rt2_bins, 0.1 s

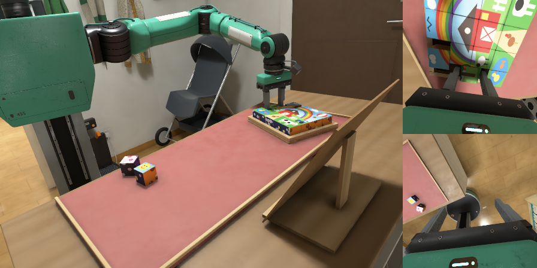R 515 -198 330, 0 0 -100, 0 -100 0, 110. L 363 695 54, -2 0 -100, -9 -100 0, 46. Base. Camera 1077 73 385, -83 38 -41, 46 88 -11

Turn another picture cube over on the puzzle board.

0 128 128 128 128 128 128 0 128 124 136 128 128 127 148 128 128 128
